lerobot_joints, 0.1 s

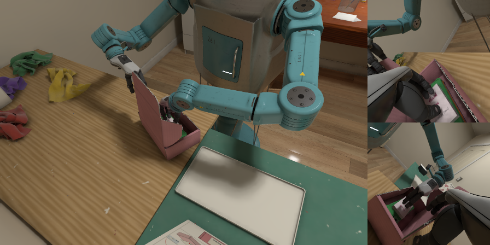R joints 51 31 -29 102 87 -81 -51, 493 -96 164, 16 29 -94, -6 96 28, 62, tips 15 11 124, 21 86 125, 4 88 125. L joints 82 35 -88 103 90 -50 -33, 449 31 73, 8 -4 -100, 7 100 -3, 26, tips 15 -27 124, 21 -68 126, 4 -67 126. Torso joints 271. Base. Camera 757 484 664, -42 -52 -75, -73 68 -6
{"right_j1.pos": 51.2, "right_j2.pos": 30.7, "right_j3.pos": -28.9, "right_j4.pos": 102.2, "right_j5.pos": 87.0, "right_j6.pos": -80.6, "right_j7.pos": -50.8, "right_grip.pos": 64, "right_thumb_x.pos": 15.1, "right_thumb_y.pos": 10.5, "right_thumb_z.pos": 124.2, "right_index_x.pos": 21.0, "right_index_y.pos": 86.3, "right_index_z.pos": 125.5, "right_middle_x.pos": 4.3, "right_middle_y.pos": 88.3, "right_middle_z.pos": 125.2, "left_j1.pos": 81.9, "left_j2.pos": 34.8, "left_j3.pos": -87.7, "left_j4.pos": 103.2, "left_j5.pos": 90.5, "left_j6.pos": -49.6, "left_j7.pos": -33.5, "left_grip.pos": 27, "left_thumb_x.pos": 15.4, "left_thumb_y.pos": -26.6, "left_thumb_z.pos": 124.2, "left_index_x.pos": 21.1, "left_index_y.pos": -67.6, "left_index_z.pos": 125.6, "left_middle_x.pos": 3.9, "left_middle_y.pos": -67.4, "left_middle_z.pos": 125.6, "t1.pos": 271.1, "forward.pos": 0.0, "left.pos": 0.0, "turn_left.pos": 0.0}

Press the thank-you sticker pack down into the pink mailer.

{"right_j1.pos": 51.0, "right_j2.pos": 30.7, "right_j3.pos": -28.8, "right_j4.pos": 102.6, "right_j5.pos": 86.7, "right_j6.pos": -80.2, "right_j7.pos": -50.5, "right_grip.pos": 70, "right_thumb_x.pos": 15.0, "right_thumb_y.pos": 5.5, "right_thumb_z.pos": 124.2, "right_index_x.pos": 21.0, "right_index_y.pos": 88.3, "right_index_z.pos": 125.5, "right_middle_x.pos": 4.2, "right_middle_y.pos": 89.2, "right_middle_z.pos": 125.2, "left_j1.pos": 79.9, "left_j2.pos": 34.4, "left_j3.pos": -88.2, "left_j4.pos": 101.7, "left_j5.pos": 89.3, "left_j6.pos": -48.2, "left_j7.pos": -34.8, "left_grip.pos": 29, "left_thumb_x.pos": 15.5, "left_thumb_y.pos": -24.9, "left_thumb_z.pos": 124.4, "left_index_x.pos": 21.1, "left_index_y.pos": -68.8, "left_index_z.pos": 125.8, "left_middle_x.pos": 3.9, "left_middle_y.pos": -68.0, "left_middle_z.pos": 125.7, "t1.pos": 271.2, "forward.pos": 0.0, "left.pos": -0.2, "turn_left.pos": 0.0}
